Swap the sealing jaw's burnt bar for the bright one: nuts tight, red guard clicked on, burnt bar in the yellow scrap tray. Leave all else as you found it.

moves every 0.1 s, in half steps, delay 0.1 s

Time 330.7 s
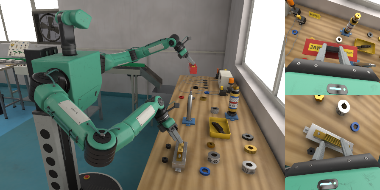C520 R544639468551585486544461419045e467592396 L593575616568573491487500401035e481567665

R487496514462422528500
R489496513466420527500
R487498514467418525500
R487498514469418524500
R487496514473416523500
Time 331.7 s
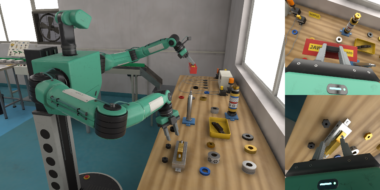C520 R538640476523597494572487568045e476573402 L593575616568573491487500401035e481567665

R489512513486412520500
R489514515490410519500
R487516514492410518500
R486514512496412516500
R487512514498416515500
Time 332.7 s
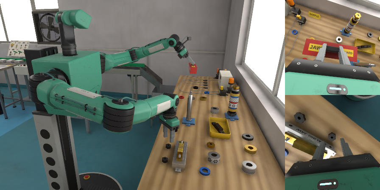C520 R534646483500600500451500587045e480574408 L593575616568573491487500401035e481567665

hold
R500510498500500500494
R499524496
R497530497
R495530497
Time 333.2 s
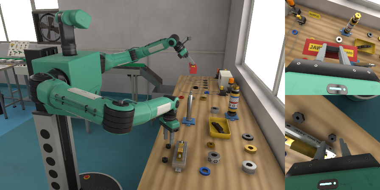C520 R534651482500600500451500587039e480576408 L593575616568573491487500401035e481567665

R496526499
R498520499
R498510499
R498502499
hold
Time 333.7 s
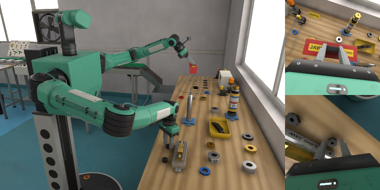C520 R534655482500600500451500587039e480578409 L593575616568573491487500401035e481567665

hold
R498498499500500500460
hold
hold
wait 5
R498490499
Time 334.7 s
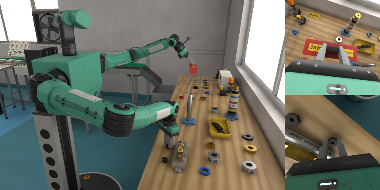C520 R534655482500600500451500587027e480578409 L593575616568573491487500401035e481567665

R498472499
R498450499
R498430499
R513428495
R540442488
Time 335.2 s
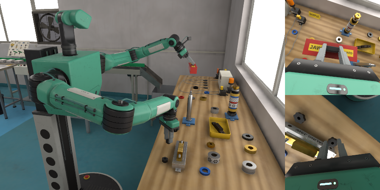C520 R534644482500600500451500587027e480571407 L593575616568573491487500401035e481567665

R558464483500502500500
R567484481
R553502482
R528516489
R509516494
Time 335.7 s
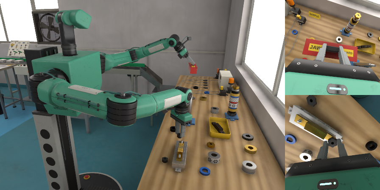C520 R549638478499600500452500587027e483571413 L594575616568573491487500401035e481567665

R501508498
hold
hold
hold
R496500501
R496502501
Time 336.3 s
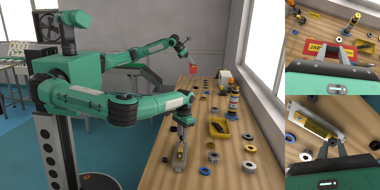C520 R550640478500600500452500587027e483572413 L593575616568573491487500401035e481567665

R498504500
R500506500
R500506500
R498506499
hold
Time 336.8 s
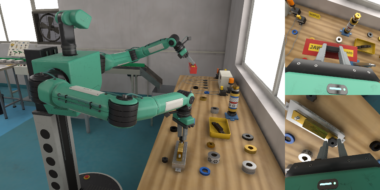C520 R550642478500600500452500587027e484572414 L593575616568573491487500401035e481567665

hold
hold
hold
R498506499
R498512499502506500500
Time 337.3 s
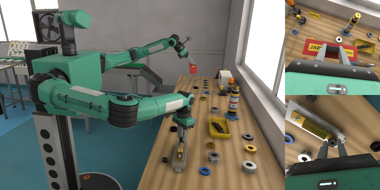C520 R550643478500600500452500587027e484573414 L593575616568573491487500401035e481567665

R498510499502544500500e503500505
R498504500500586500500e504498507
R498504500500604500500
R498504500502608500500
R498504500502608500500
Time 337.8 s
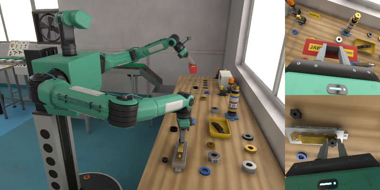C520 R550644478500600500523500597027e484573414 L593575616568573491487500401035e481567665

R498504500502608500500
R498504500502608500500
R498504500502608500500
R498504499504608499500
R498504499504608499500
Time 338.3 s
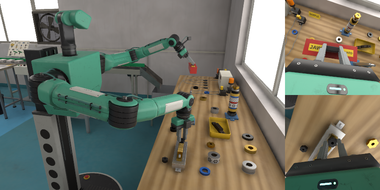C520 R550644478500600500595500531027e484574414 L593575616568573491487500401035e481567665

R498504499502608500500
R498504499500608500500
R498502500502608500500
R498502500502608500500
R498502499502608500500e503502505
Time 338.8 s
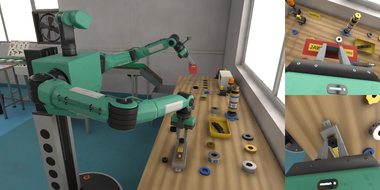C520 R550644478500600500576500435027e483575414 L593575616568573491487500401035e481567665

R498502499502608500500
R498502499502608500500
R498502500502608501500
R496502501502608501500
R496502501502608500500
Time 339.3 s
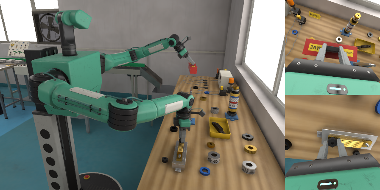C520 R550644478500600499485499401027e483576414 L593575616568573491487500401035e481567665

R496502501502608500500
R496502501504608499500
R498502500504608499500
R498502500502608500500
R498502500502608500500e501504504
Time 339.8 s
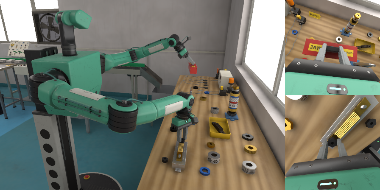C520 R550644478500600499408500462027e483577414 L593575616568573491487500401035e481567665

R498502500502606500500
R498502500502608500500
R498502500502600500500
R498502500502562500500
R498502500502522500500
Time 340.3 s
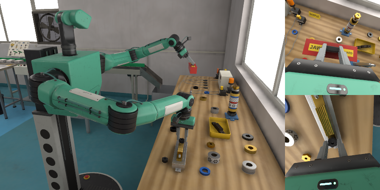C520 R550644478500600500411500545027e483578414 L593575616568573491487500401035e481567665

hold
hold
R498502500500480500510
R498502500500454498500
R498500500500426498500
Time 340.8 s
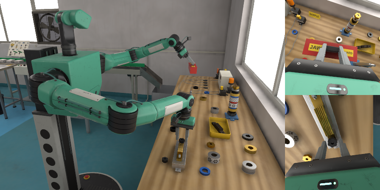C520 R550645478500600500405500531037e483578414 L593575616568573491487500401035e481567665

R498496499500406500500
R497496497500398500500
R497496497500396500500
R498496499500396500500
R498498500500396498500
